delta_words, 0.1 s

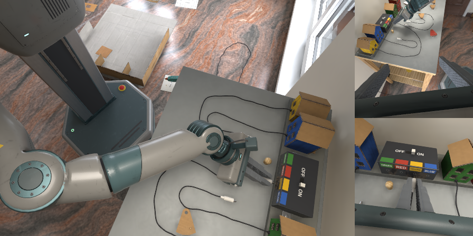R 245 648 97, 73 63 -27, -35 0 -93, 11. L 138 428 600, -4 67 -74, -100 -7 0, 128. Base. Camera 701, -1 91 41, 100 1 0

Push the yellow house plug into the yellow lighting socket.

R right 6 near 2 tipaway 0 close 11 L right 0 tipaway 0
